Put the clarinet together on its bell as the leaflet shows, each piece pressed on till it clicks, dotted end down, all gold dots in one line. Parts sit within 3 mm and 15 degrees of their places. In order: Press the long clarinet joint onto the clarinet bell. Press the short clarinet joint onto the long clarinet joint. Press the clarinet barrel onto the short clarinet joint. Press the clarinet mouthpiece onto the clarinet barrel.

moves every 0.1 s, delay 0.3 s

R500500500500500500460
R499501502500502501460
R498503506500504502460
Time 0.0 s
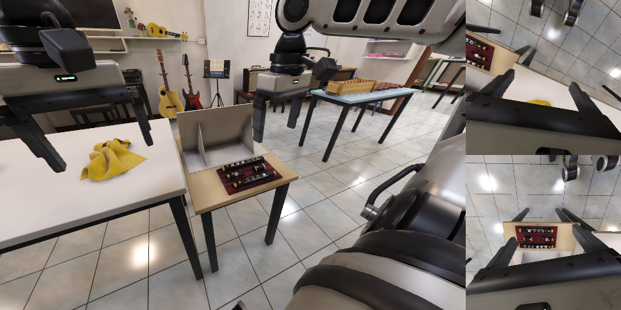C535 R522544339500600500420500439110e587498310 L445538308500600500420500439110e408496247

R498505507500508504476
R498506506500512506500
R499506505500515507500
R500506505500516508500
R501507505500516509500
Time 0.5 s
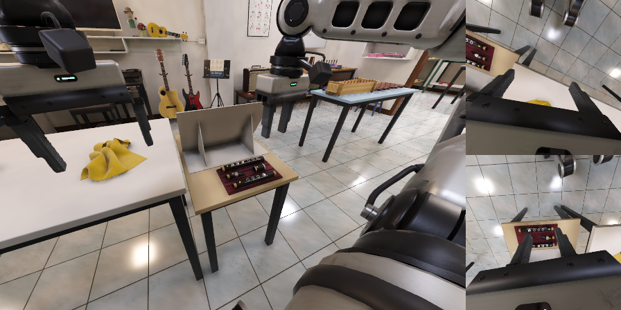C535 R521546342494600500414495449046e589500310 L445538308500600500420500439110e408496247

R501509505499516509500
R502510505498516509500
R502511505498516509500
R502514506498516509500e511532499
R501516507497516508500e511515491
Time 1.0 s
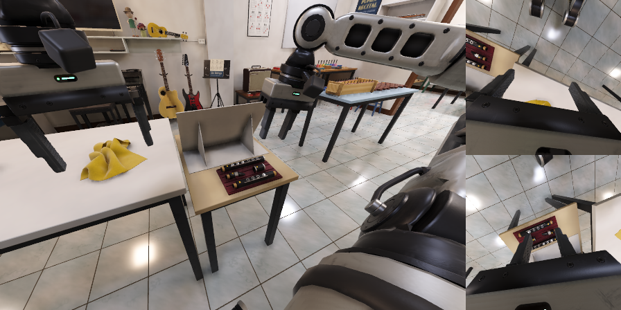C535 R522551345476597503404477481046e596513310 L445538308500600500420500439110e408496247

R501517507497516508500
R501520508496516509500
R499523510495516509500
R497526512495516508500
R494529515494516507500
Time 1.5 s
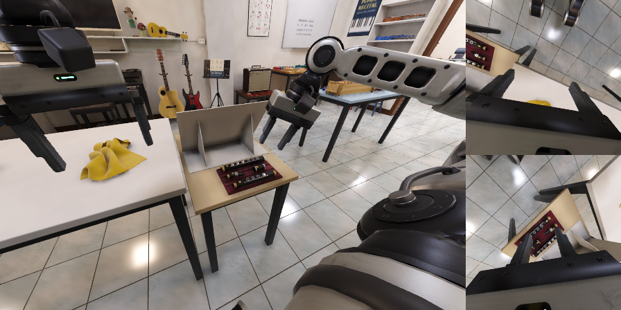C535 R522561349462592507409461513046e602518305 L445538308500600500420500439110e408496247

R490532518493516506500
R484534522493516505500
R479533526492516504500
R475531531492516502500
R473529534491515499500
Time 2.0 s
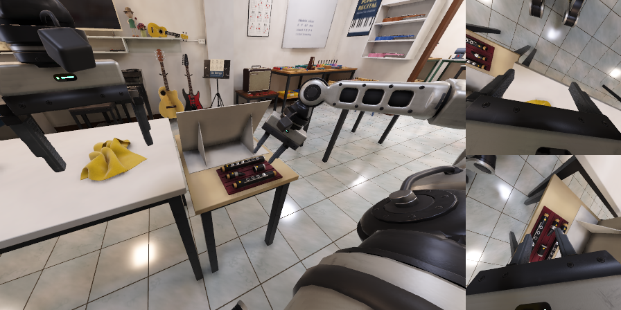C535 R517576358454588508421455541046e600523309 L445538308500600500420500439110e408496247

R473525535491515496500e457562533
R474519535492515494500
R478514532493515491500
R483511528493514489500
R487507524494513488500
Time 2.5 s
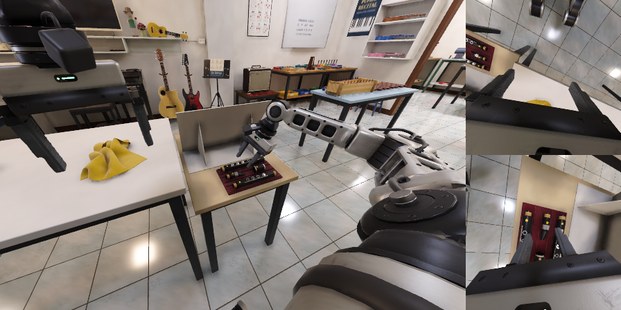C535 R502592377460591505438469572046e581554327 L445538308500600500420500439110e408496247

R491505519495512487500
R494504515496511486500
R497503513497511486500
R498503510498509487500
R499502507499507489500
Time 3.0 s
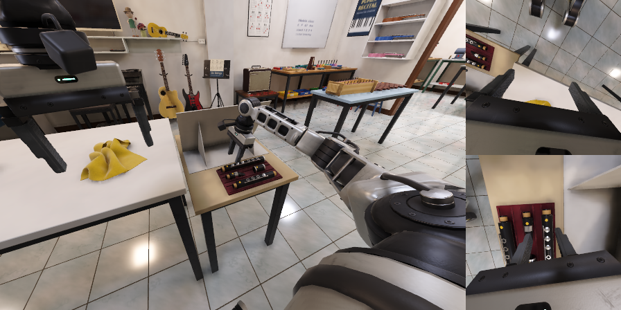C535 R496596388484599501452491587046e557558337 L445538308500600500420500439110e408496247

R500504505500505492500
R500507503500504495500
R500507502
hold
hold
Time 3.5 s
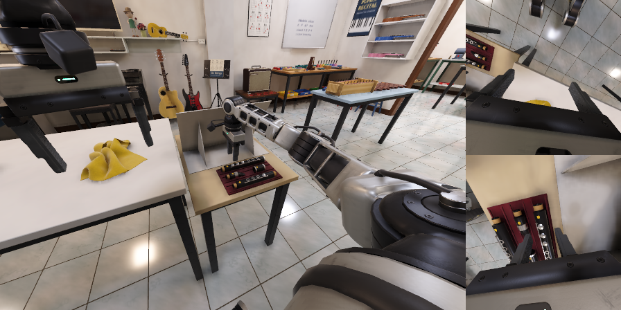C535 R496599391499600500461500592046e545556340 L445538308500600500420500439110e408496247

hold
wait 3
R500505499
R500511498
R499517498
R499521497
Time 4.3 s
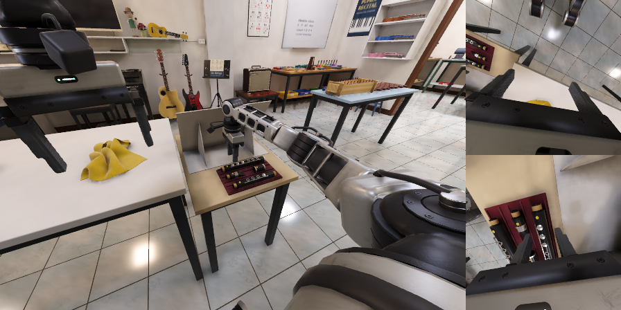C535 R496600391500600500461500592046e545557339 L445538308500600500420500439110e408496247

R499520498500499499500
R500517499
R500513500500500500500
R500509500
R500504500
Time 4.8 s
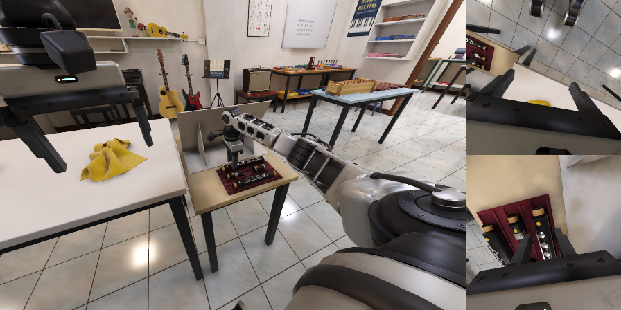C535 R496610390500600500460500592046e545561338 L445538308500600500420500439110e408496247

R500501500
hold
hold
R500500500500500500460
R500500500500500500460
R500500500500500500462
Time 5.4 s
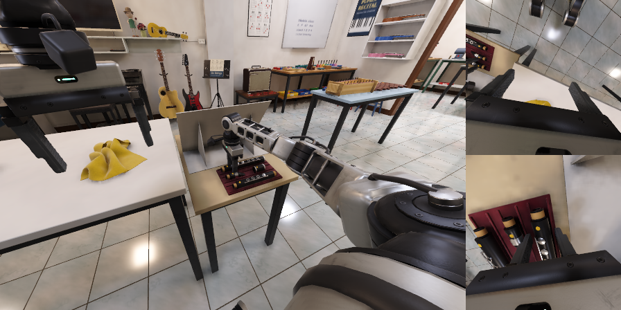C535 R496613390500600500461500592046e545562338 L445538308500600500420500439110e408496247

hold
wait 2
R500490500
R501481500501499500500
R502480502506496500500
R503485502511493499500
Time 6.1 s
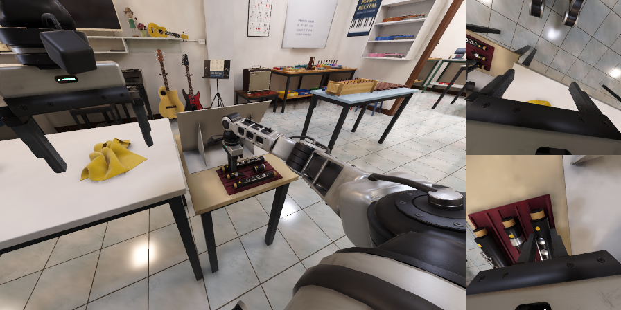C535 R496611390500600500461500592029e545562338 L445538308500600500420500439110e408496247

R503489501514490499500e523497498
R503491501515490499500e524496497
R504491502515490499500
R505491502515489499500
R505491501514489499500
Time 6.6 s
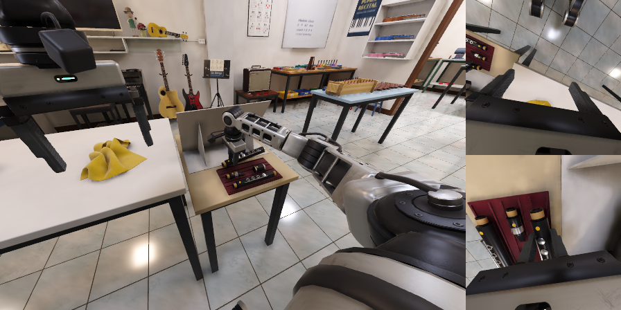C535 R497603391499598520448482584029e555559337 L445538308500600500420500439110e408496247

R505491500514489499500
R506490500515489499500 L498500497
R508489500515489499500 L497500495
R508488500514489499500 L495499493
R508487500514489499500 L495499491
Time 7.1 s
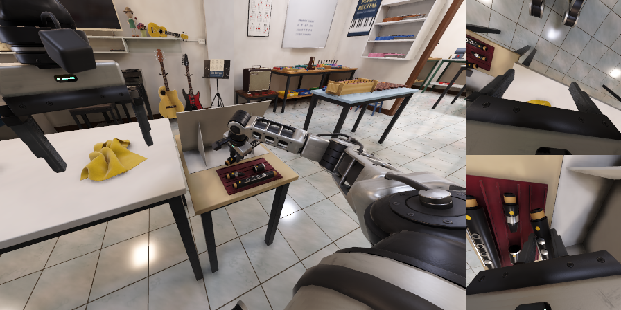C535 R500599391493588546432462563029e567558334 L445538307500600500420500439110e408496247

R509486500514489498500 L493499489
R510485499514489498500 L492499488
R511484499514488499500 L491499486
R512483499514488499500 L490499484
R512481499514488499500 L489499483
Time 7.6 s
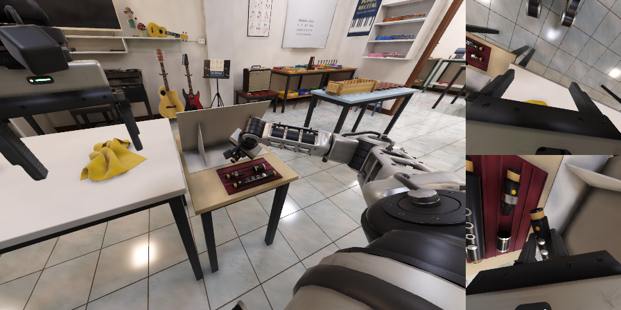C535 R505591391482572567419450531029e581552328 L441538302500600500420500439110e404496242

R512479499514488499500 L489499482
R513477499514488499500 L489499482
R513475498514488499500 L488499482e490499482
R513473498514488499500 L488499482
R513471498514488499500 L488499482
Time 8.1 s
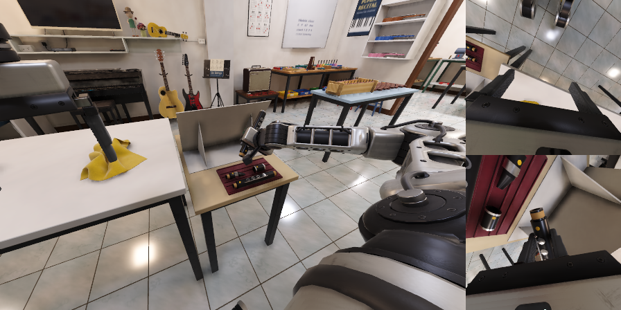C535 R512580391465553578415447498029e594539318 L435537292500600500421500439110e397496234

R513469497514488499500 L488499482
R512467497514488499500 L488499482
R511465496513488499500 L488499482
R511464496513488499500 L488499482
R510463495514488498500 L489499483
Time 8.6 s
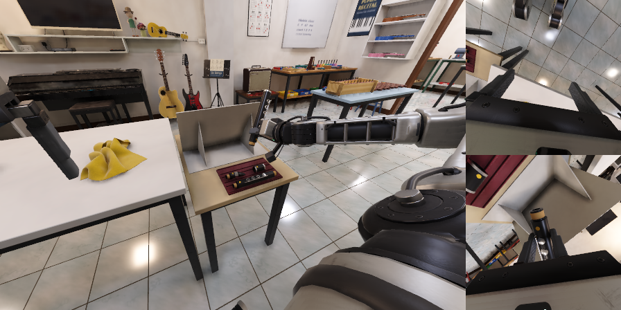C535 R519563389447533578418454465029e602524306 L429537282500600500420500439110e391497224

R509463494514488498500 L490499485
R508464493514489499500 L491499486
R507465492514489498500 L492499486
R505466491514488498500 L493500487e497501486
R505468491514489498500 L493500489
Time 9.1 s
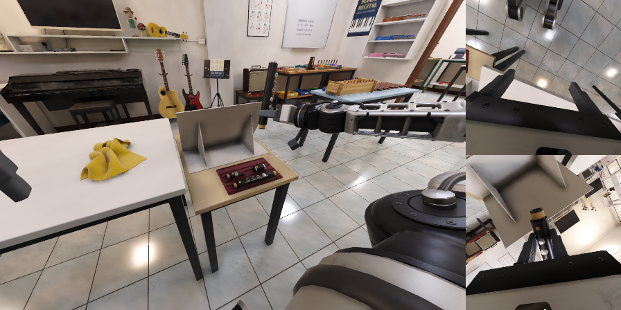C535 R524545386432517572427468439029e608523293 L423536274500600500420500439110e387500214

R505472491514489498500 L493499491
R504475491513490498500 L494499492
R503478493511491498500 L495499492
R503481494509493498500 L496500493
R503484495506495499500 L496500495
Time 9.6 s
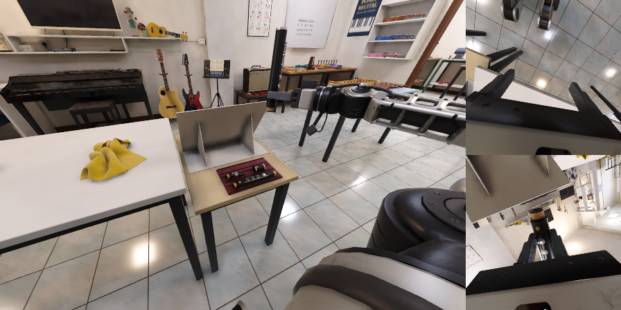C535 R527527380418503557443492418029e611530288 L419536268500600500420500439110e385501208

R504486496504497499500 L497500496
R502492497
R501497499
hold
hold
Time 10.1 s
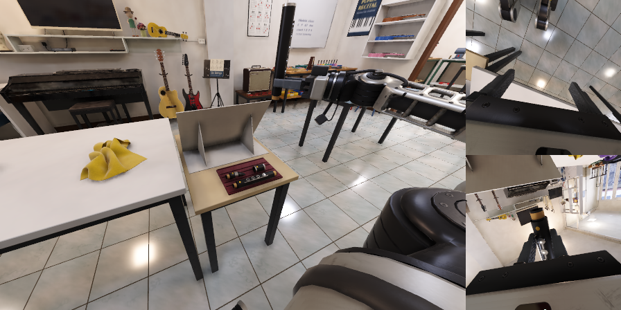C535 R528521378414500551449500414029e611531288 L418536266500600500420500439110e384502205

hold
B500500496
B501500489
B501500481
B502500474
B502500467
R501500500 B502500460
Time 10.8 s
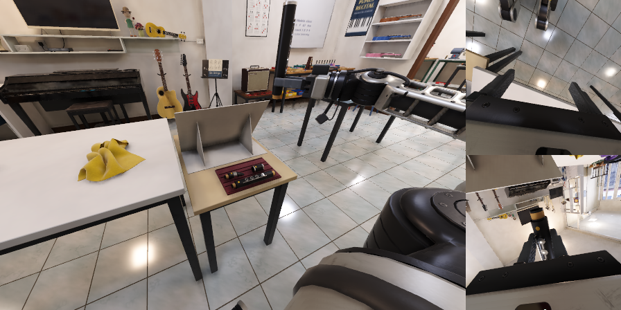C535 R528521378414500551449500414029e611531288 L418536266500600500420500439110e384502205

B503500453
R501499500 B503500447
L500500501 B504500441
B504500436
B504499432
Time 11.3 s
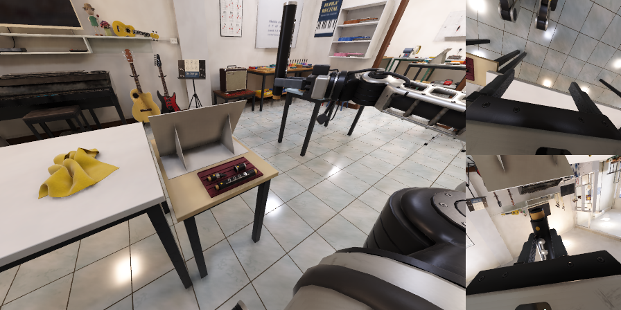C535 R529521378414500551449500414029e611531288 L418536266500600500420500439110e384502205

B504499428
R501499499 B505500424
B505500422
R500499500 B505500420
B505499418
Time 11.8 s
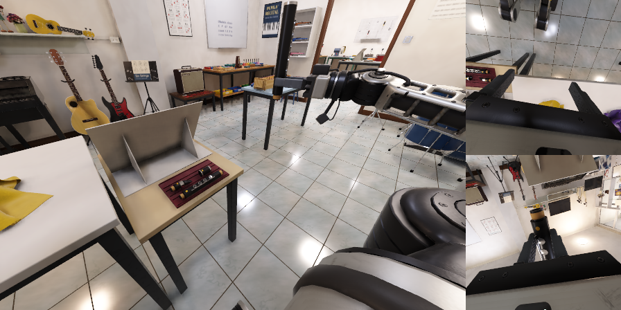C535 R529521378414500551449500414029e612531284 L418536266500600500420500439110e384502209

B505499418
B505500419
B505500419
B505500421
B504499423
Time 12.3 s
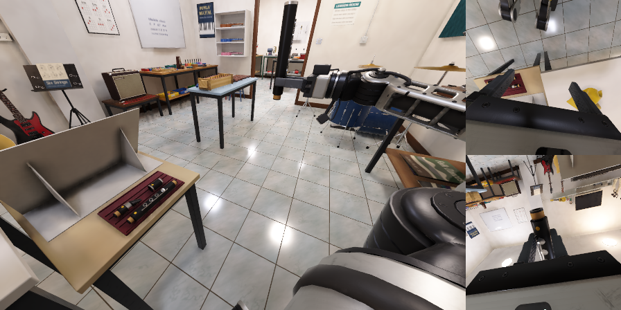C535 R529521378414500551449500414029e611531288 L418536266500600500420500439110e384502206

B504499426
B504500430
B504500435
B504500440
B503500445
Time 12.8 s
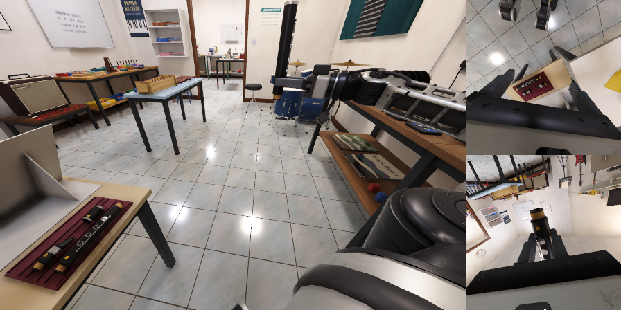C535 R529521378414500551449500414029e611531288 L418536266500600500420500439110e384502206

R499500500 B503500451
B503500457
B502500464
R499499500 L500500499 B502500471
B501500479
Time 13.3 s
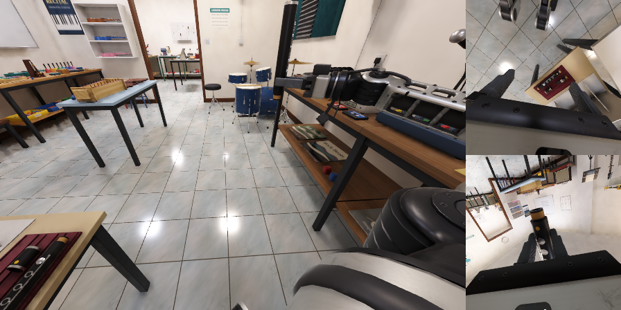C535 R529521378414500551449500414029e611531288 L418536266500600500420500439110e384502206

B501500487
R499499499 B501500494
L499500499 B505500494
B514500487
R499500501 B526499476
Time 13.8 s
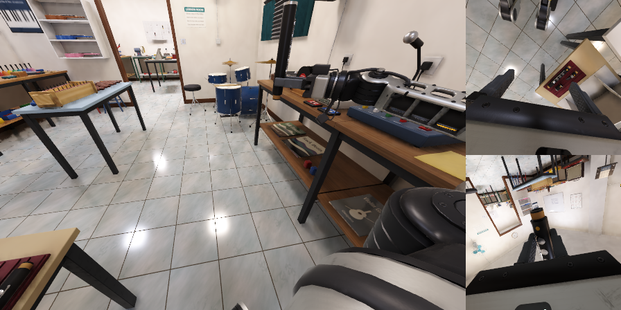C535 R528521378414500551449500414029e611531288 L418536266500600500420500439110e384502206

R500501501 L500500502 B538499466
B547498458
B555498451
B560497446
R500500501 L500501501 B563497442
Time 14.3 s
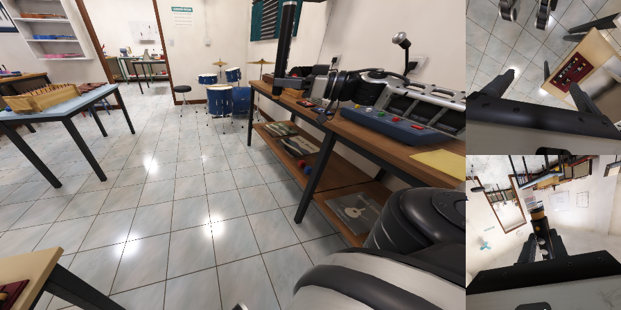C534 R528521378414500551449500414029e611531288 L418536266500600500420500439110e384502206

B563496442
B562496443
B558497447
B552498453
B544498460
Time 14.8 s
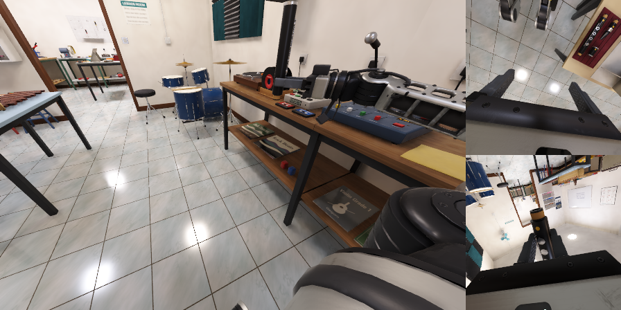C535 R529521378414500551449500414029e610531288 L418536266500600500420500439110e382502211

B534499468
B523500478
R500498499 L500499498 B512500489
R499498499 B504500499
B504500505
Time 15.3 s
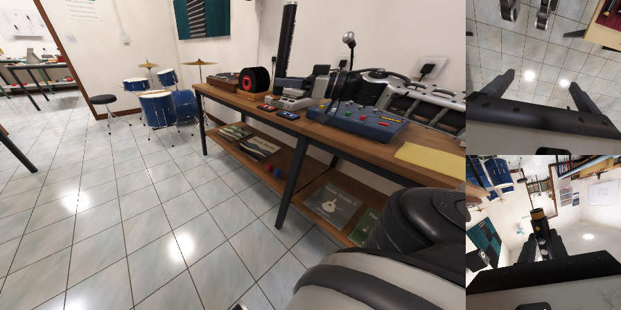C535 R529521378414500551449500414029e611531288 L418536266500600500420500439110e384502207

B509500510
B515500514
L499501500 B520500518
B525501522
R499500501 B530501527
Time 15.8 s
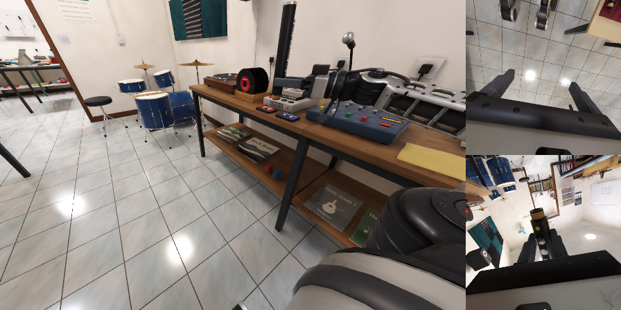C535 R528521378414500551449500414029e611531288 L418536266500600500420500439110e384502205

B534501531
R499500500 B538501535
B542501539
R499499500 B546502543
B549502546
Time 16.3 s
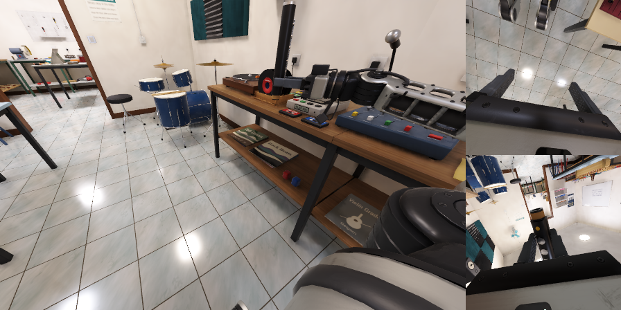C535 R528521378414500551449500414029e608531292 L418536265500600500420500439110e383502205

R499499500 L499500499 B553502550
B556503553
B559503556
B562503558
B565504560
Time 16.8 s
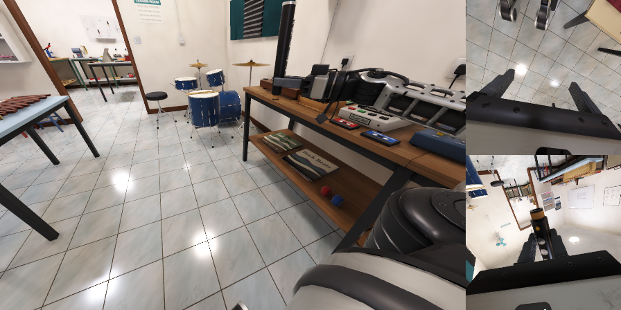C535 R528521378414500551449500414029e607531293 L418536265500600500420500439110e383502205

B567504562
B569504564
B570504566
B571505567
R499499499 B572505568
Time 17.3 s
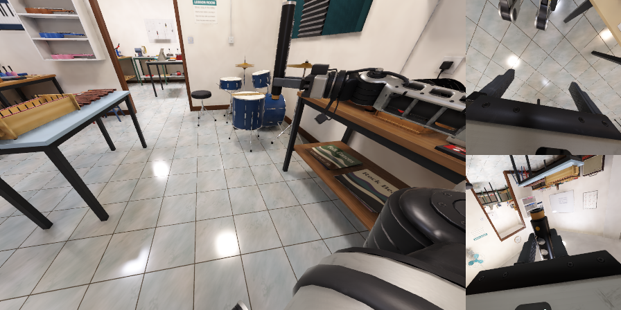C535 R528521378414500551449500414029e607531294 L418536265500600500420500439110e382502205

B573505569
B574504569
B574504569
B573505569
B572505568
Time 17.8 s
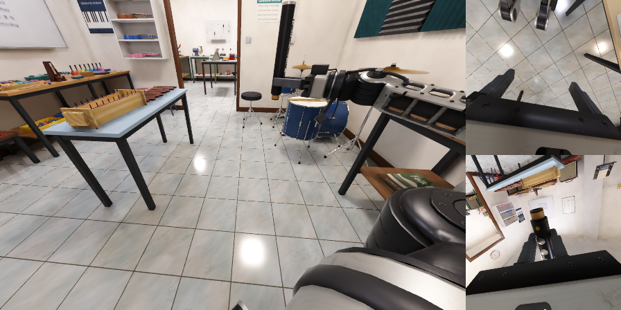C535 R528521378414500551449500414029e606531294 L418536265500600500420500439110e382502205

B571505567
B570504566
B568504564
B567504562
B565503560
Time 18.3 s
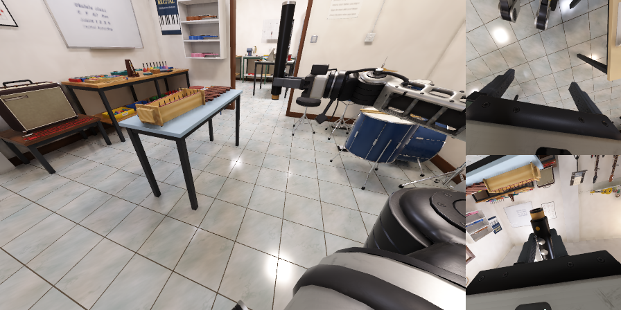C535 R528521378414500551449500414029e607531294 L418536265500600500420500439110e382502205

B562503558
B559503556
B556503553
B552502549
B549502546
